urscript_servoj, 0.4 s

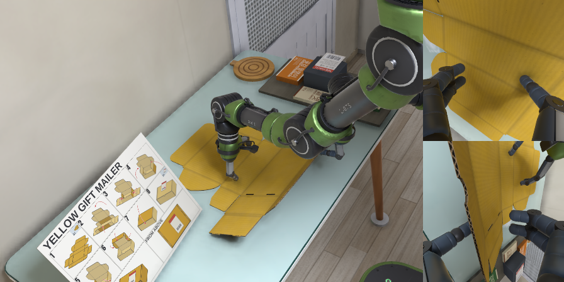R joints -36 -15 118 0 -102 39, 397 -59 130, 65 -2 -76, 76 -3 65, 46, tips 0 -33 130, 12 31 130, -12 30 130. L joints -19 31 47 -14 -86 -60, 607 17 41, 6 -39 -92, -15 90 -40, 89, tips 0 53 146, 12 -53 147, -12 -53 147. Torso joints 681. Base. Camera -86 919 1114, 50 -57 -65, -82 -56 -14
servoj([-0.6358, -0.2680, 2.0525, -0.0054, -1.7726, 0.6769]) # right
rq_move(161) # right
set_thumb([0.000, -0.033, 0.130]) # right
set_index([0.012, 0.031, 0.130]) # right
set_middle([-0.012, 0.030, 0.130]) # right
servoj([-0.3293, 0.5449, 0.8191, -0.2503, -1.5081, -1.0447]) # left
rq_move(75) # left
set_thumb([0.000, 0.053, 0.146]) # left
set_index([0.012, -0.053, 0.147]) # left
set_middle([-0.012, -0.053, 0.147]) # left
set_torso([0.681])
set_base([0.000, 0.000, 0.0000])

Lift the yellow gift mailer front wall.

servoj([-0.5220, -0.0943, 2.0853, -0.0500, -1.9171, 0.5509]) # right
rq_move(166) # right
set_thumb([0.000, -0.030, 0.129]) # right
servoj([-0.3201, 0.5418, 0.7990, -0.2296, -1.4675, -1.0561]) # left
rq_move(58) # left
set_thumb([0.000, 0.062, 0.145]) # left
set_index([0.012, -0.054, 0.146]) # left
set_middle([-0.012, -0.054, 0.146]) # left
set_base([0.000, 0.000, -0.0001])
